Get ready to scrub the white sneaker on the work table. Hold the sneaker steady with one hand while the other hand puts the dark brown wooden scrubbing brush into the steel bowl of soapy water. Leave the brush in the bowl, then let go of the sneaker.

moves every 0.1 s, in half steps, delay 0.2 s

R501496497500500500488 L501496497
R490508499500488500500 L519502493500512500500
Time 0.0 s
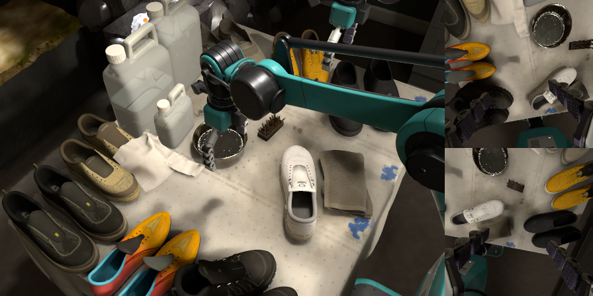C551 R566679471500600500555500584116e633588392 L496694409500600500555500584116e566599335

R473528505500468500476 L546512486500528500500
R448556511500444500500 L584528477500548500500
R426580517500426500477 L618542468500564500500
R412598521500416500500 L640554461500574500500
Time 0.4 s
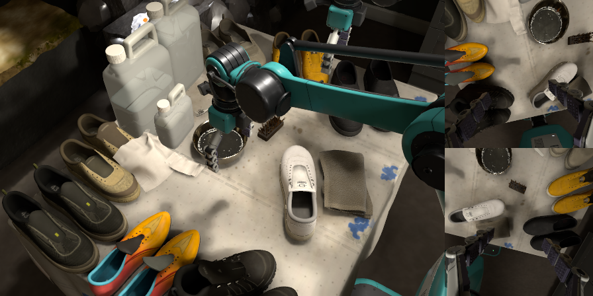C551 R563683472500600500542500591092e630589395 L502696407500600500565500576116e569597333

R408608521501412502486 L649564460500578500500
R408612521501410502500 L646576460500578500500
R409614520501410502486 L639588462499578498500
R415618519500410500500 L617598466499574498500
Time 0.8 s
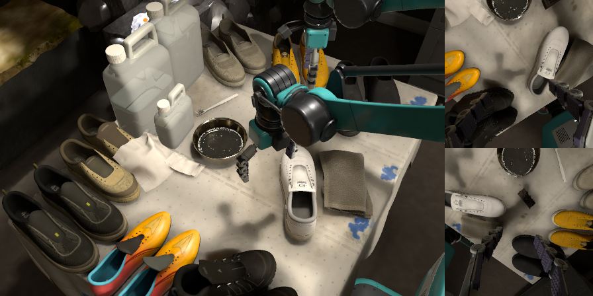C551 R548701476500600500493500600068e616597406 L526707401499600500591501541116e579592328

R420622518500412500500 L589602474499566498500
R434618515501416502500 L557588482499550498500
R448610511501424502500 L530566491499532498500
R468586505501442502500 L513538494499518498500
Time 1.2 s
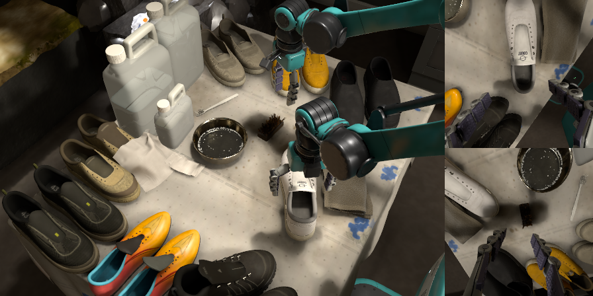C551 R534721479501600500445501583056e602611416 L542724397499600500600501503116e580593333

R482560502501462502500 L505516497
R495532499
R499512498500492500500
R501502497500498500500
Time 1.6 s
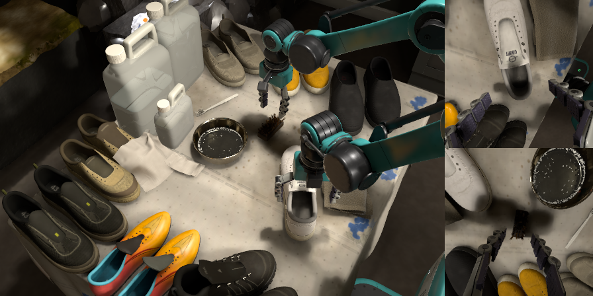C551 R530734480500600500424500566056e596619420 L544729397499600500600501495116e579595336

hold
hold
hold
hold
hold
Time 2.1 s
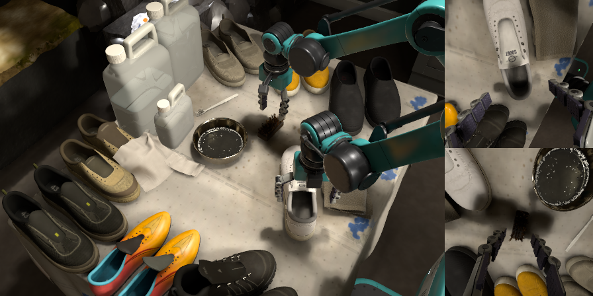C551 R530735480500600500424500565056e596619420 L544729397500600500600500495116e578596336

R501494497 L501496497
R501492497
L501494497
hold
R501494497 L501496497
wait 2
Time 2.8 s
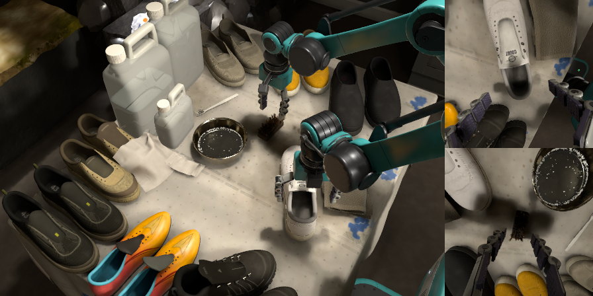C551 R530734480500600500424500565056e596619420 L544729396500600500600500495116e579595336

R500528500500496500500 L499524498502502499500
R498558504500494500500 L498554501
R497578507 L498580501
R498578504 L498586501
R500562500 L501572497
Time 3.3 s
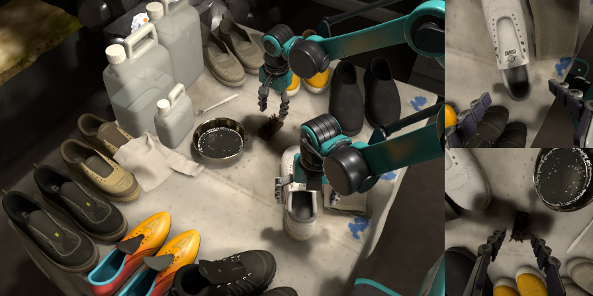C551 R529740480500600500423500563056e594623422 L544734396500600501600500495116e575599341

R502546496 L502552496500502500460
R501530497 L502528496500502500460
R501518497 L501512497500500500460
hold
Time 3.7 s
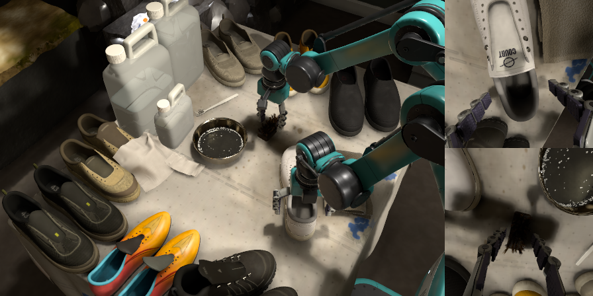C551 R529751481500600500422500563056e591629425 L544746397500600501600500494116e571606349

L499498498500500500460
L502498499500500500460
R501496497500500500460 L502496499500500500490
R501496497500500500460 L502498499500500500490
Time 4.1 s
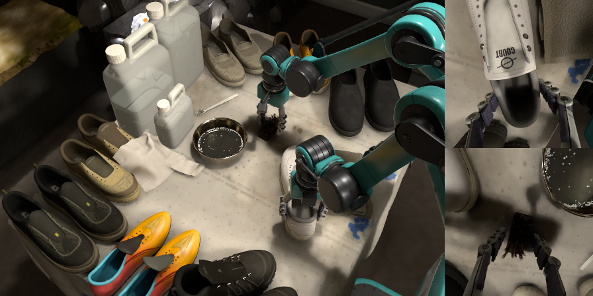C551 R529753481500600500422500563056e591630425 L544747397500600500600500494079e571606349

R501496497500500500460 L502498499500500500490
R502496499501500502460
R500496500501500502463
hold
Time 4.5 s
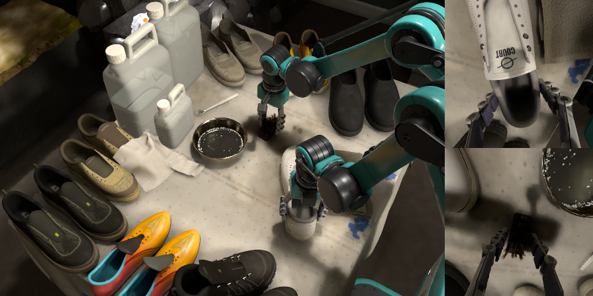C551 R529753481500600500422500563037e591630425 L544747397500600500600500494078e571606349

hold
hold
R501476497
R497454495
R489422493
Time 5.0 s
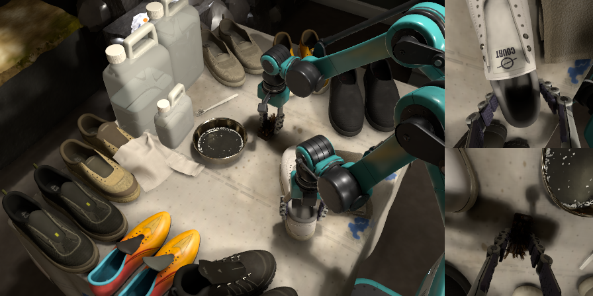C551 R529753481500600500422500563037e591630425 L544747397500600500600500494078e571606349

R476402487
R451402478
R429418468
R406450461
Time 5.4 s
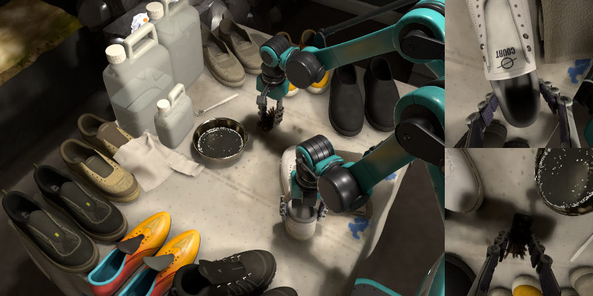C551 R527741480500600500422500563037e593623421 L544747397500600500600500494078e571606349

R393478455
R386498452
R386506452
R396510456
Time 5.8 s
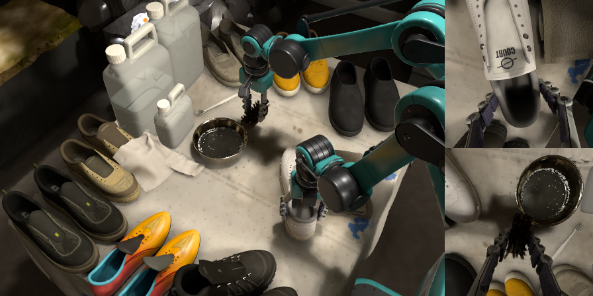C551 R511733474500600500422500563037e587627417 L544747397500600500600500494078e571606349

R412510463
R436508471
R460504480
R479500489
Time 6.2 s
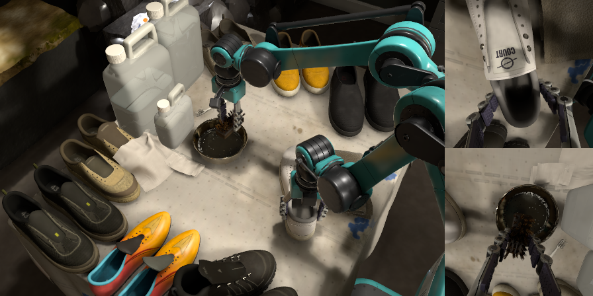C551 R494735467500600500422500563037e579637415 L544747397500600500600500494078e571606349

R492498495500500500500
hold
hold
hold
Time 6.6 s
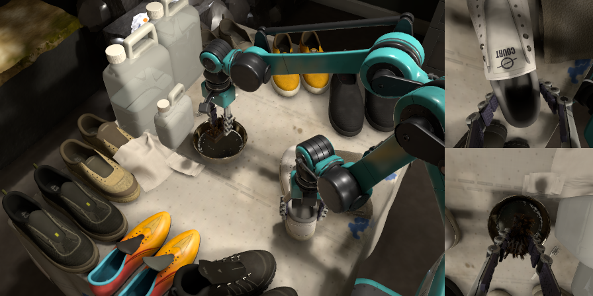C551 R490736465500600500422500563037e578639414 L544747397500600500600500494078e571606349

R502516499
R502538499
R500558500
R499564498
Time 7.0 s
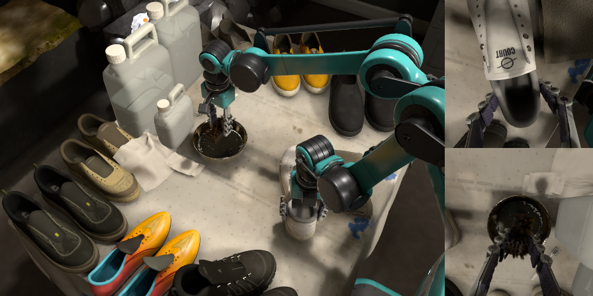C551 R490738465500600500422500563037e577641415 L544747397500600500600500494078e571606349

R499556498
R501546497
R502532499
R502520499500500500521
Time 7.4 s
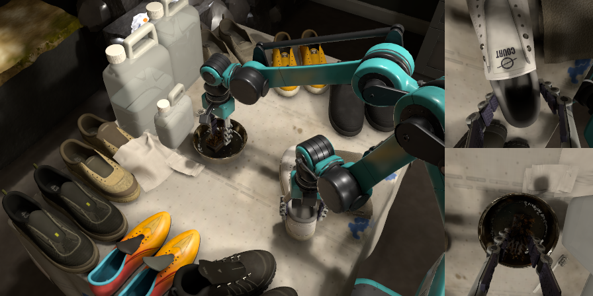C551 R490749465500600500422500563037e575647416 L544747397500600500600500494078e571606349

R502510499
hold
hold
hold
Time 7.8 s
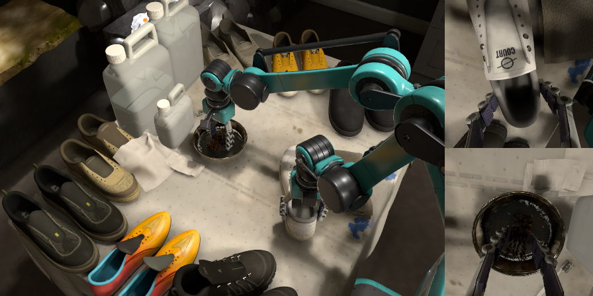C551 R490752465500600500422500563058e575649416 L544747397500600500600500494078e571606349

hold
hold
R501470497
R501444497
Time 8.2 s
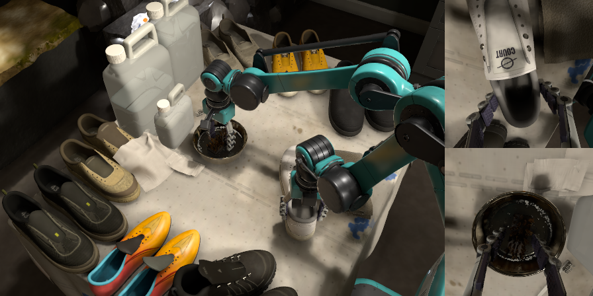C551 R490752465500600500422500563058e575649416 L544747397500600500600500494078e571606349

R501410497
R502390499500500500540
R503376498500500500540
R511374498500500500540 L501498497500500500537
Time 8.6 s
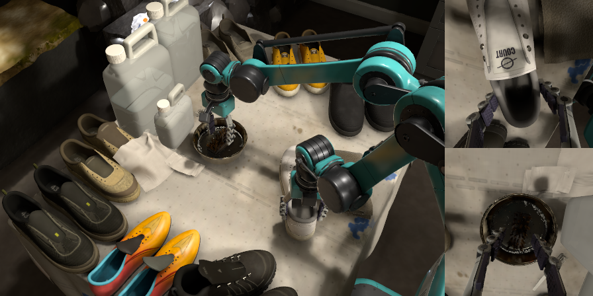C551 R490740465500600500422500563058e577642415 L544747397500600500600500494078e571606349

R533382501501500502540
R556396503501500502540
R568422503500500500522
R565446503 L502492499
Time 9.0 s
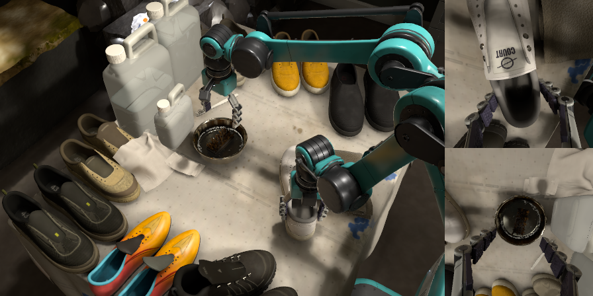C551 R494721466500600500422500563110e583629413 L544748397500600500600500494097e571607350

R542472500 L500468500
R522486498 L500440500
L501410497
L501390497
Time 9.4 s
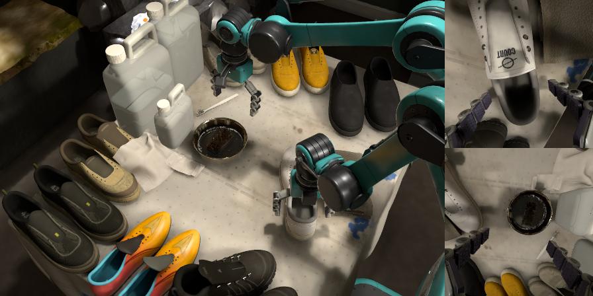C551 R502715466500600500422500563116e588620411 L544744397500600500600500494115e572604347

L501380497
L501380497
L501392497
L501410497
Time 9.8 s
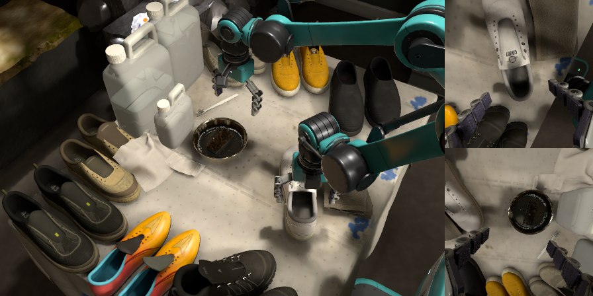C551 R503714466500600500422500563116e588620411 L544725397500600500600500494115e580594334

L501442497
hold
L502488499
hold
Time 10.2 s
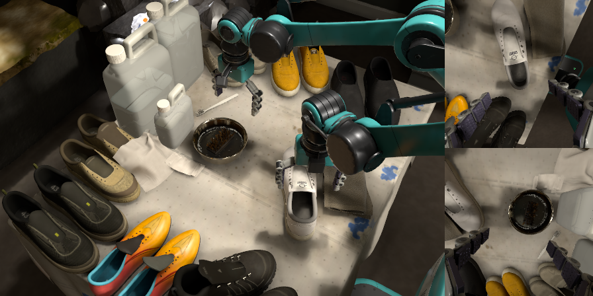C551 R502714466500600500422500563116e588620411 L544714396500600500600500494115e584590326

L502496499
hold
hold
hold
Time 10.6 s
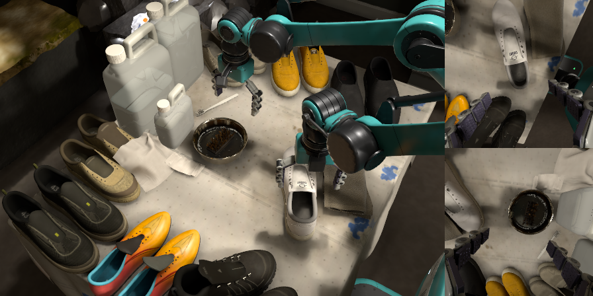C551 R502714466500600500422500563116e588620411 L544714397500600500600500494115e584590325

hold
hold
hold
hold
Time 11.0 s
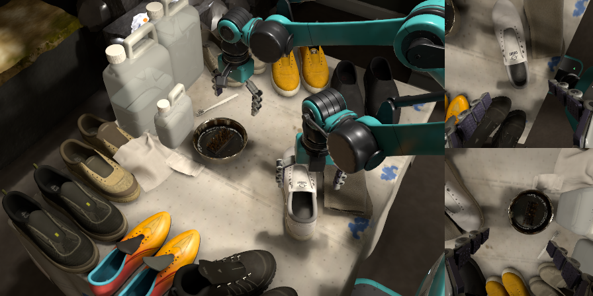C551 R502714466500600500422500563116e588620411 L544714397500600500600500494115e584590325

hold
hold
hold
hold
